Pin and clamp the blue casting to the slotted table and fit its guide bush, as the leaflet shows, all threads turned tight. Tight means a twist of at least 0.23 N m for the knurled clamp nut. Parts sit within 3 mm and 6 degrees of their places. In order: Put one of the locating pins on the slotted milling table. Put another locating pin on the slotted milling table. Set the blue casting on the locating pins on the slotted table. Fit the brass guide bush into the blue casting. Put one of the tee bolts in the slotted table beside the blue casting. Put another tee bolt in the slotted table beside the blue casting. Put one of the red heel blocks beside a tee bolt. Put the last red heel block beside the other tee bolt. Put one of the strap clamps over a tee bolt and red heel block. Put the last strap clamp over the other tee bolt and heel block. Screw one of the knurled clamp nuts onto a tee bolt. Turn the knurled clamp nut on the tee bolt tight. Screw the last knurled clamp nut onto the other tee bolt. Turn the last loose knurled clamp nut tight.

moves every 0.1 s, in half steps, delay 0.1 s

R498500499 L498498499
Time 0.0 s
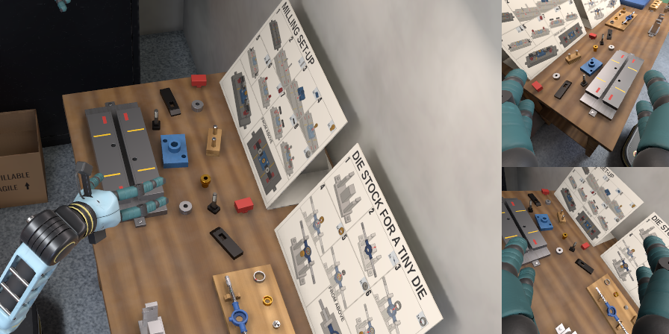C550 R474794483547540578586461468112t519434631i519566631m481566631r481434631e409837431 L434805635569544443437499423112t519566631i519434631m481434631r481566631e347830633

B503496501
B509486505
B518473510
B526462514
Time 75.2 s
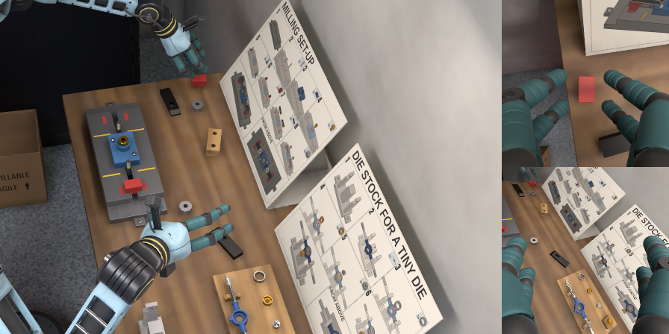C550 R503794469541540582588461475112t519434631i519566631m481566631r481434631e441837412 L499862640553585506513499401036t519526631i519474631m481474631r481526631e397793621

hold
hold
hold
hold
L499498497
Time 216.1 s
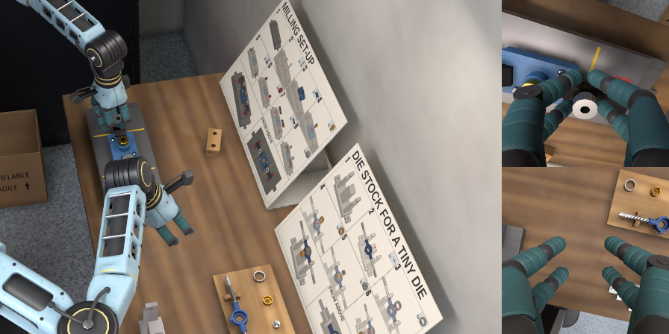C550 R495835495537590521551499414038t519473631i519527631m481527631r481473631e466792408 L452857583500600500452500588003t519509631i519491632m481480631r481520631e389787623

L497498521500646500500
L501498522501648498500e496498502
L507498520501650498500e500496500
L510498518501650498500e504494500
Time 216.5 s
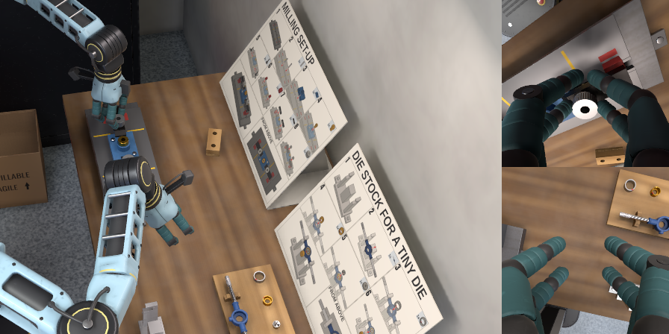C550 R495835495537590521551499414038t519473631i519527631m481527631r481473631e466792408 L451857586500600499534500594003t519509631i519491632m481480631r481520631e386788624

L514498515501650498500e510498499
L517498510501650498500e514498496
L519498507501648498500e519498495
L521498500501648498500e525498494
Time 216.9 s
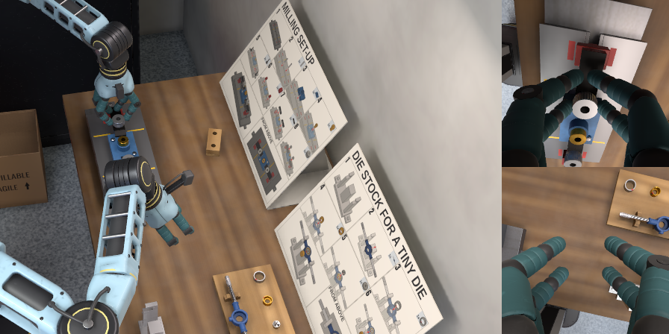C550 R495835495537590521551499414038t519473631i519527631m481527631r481473631e466792408 L454857589500600499594500533003t519509631i519491632m481480631r481520631e387787624

L521498496501648498500e525496494
L519498491501650498500e525496494
L519498488501650498500
L515498483500650500500
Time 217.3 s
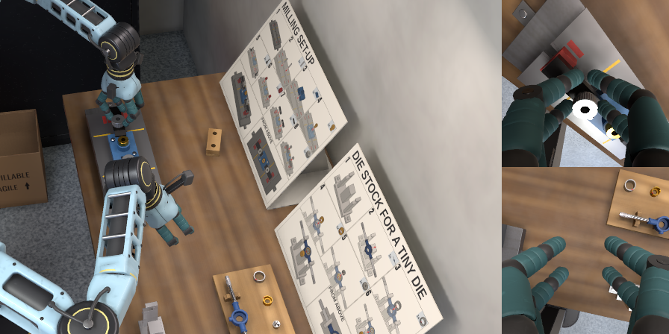C550 R495835495537590521551499414038t519473631i519527631m481527631r481473631e466792408 L458858589500600500586500449003t519509631i519491632m481480631r481520631e391786623

L512498479500650500500
L506498478500648500500
L501498475501648498500e515498495
L495498476501648498500e512494495
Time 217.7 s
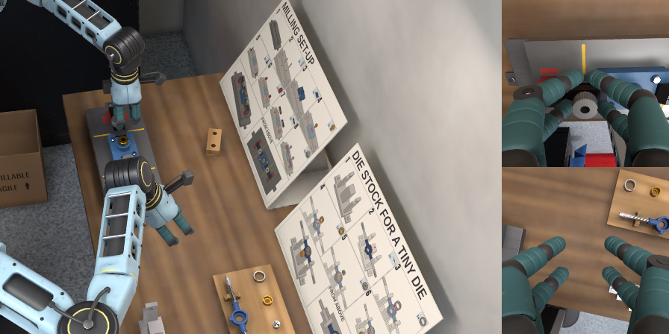C550 R495835495537590521551499414038t519473631i519527631m481527631r481473631e466792408 L460858585499600500515500401003t519509631i519491632m481480631r481520631e395787622

L491498476500650500500e505492499
L487498479500650500500e503496499
L483498481500650500500e500500500
L479498485500648500500e495500501
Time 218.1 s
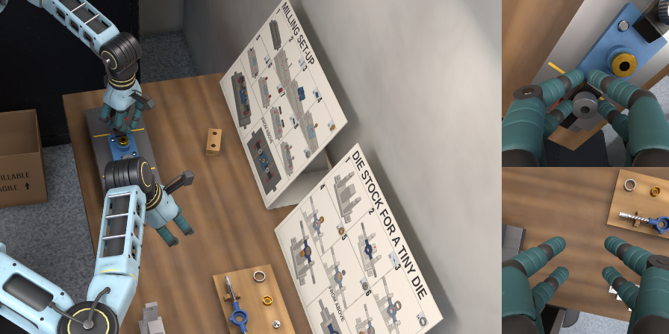C550 R495835495537590521551499414038t519473631i519527631m481527631r481473631e466792408 L459858582500600501433501425003t519509631i519491632m481480631r481520631e396786621

L476498490499648502500e492500502
L474498496499648502500e486498504
L475498499500642500500e484496504
L483498502500600500500e489496503
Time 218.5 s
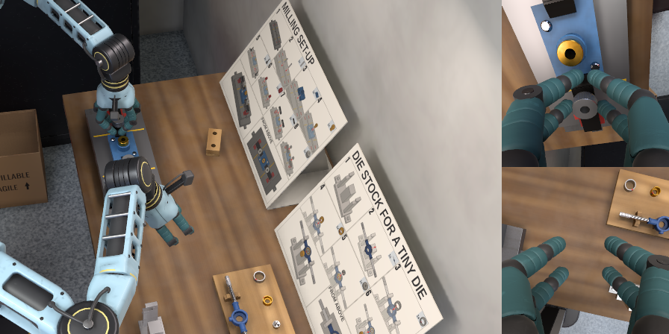C550 R495835495537590521551499414038t519473631i519527631m481527631r481473631e466792408 L456858580500600500400500503003t519509631i519491632m481480631r481520631e394786622

L490498501502554501500e500500500
L496498500
hold
L498498499500500500500
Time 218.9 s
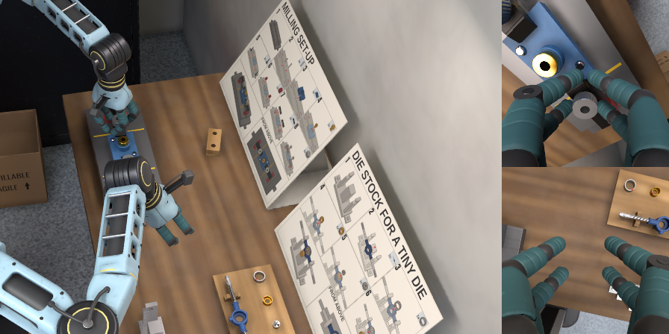C550 R495835495537590521551499414038t519473631i519527631m481527631r481473631e466792408 L454858580500600500407500536003t519509631i519491632m481480631r481520631e392786622

hold
hold
Lm500493500r500507500
Lm500489500r500511500
hold
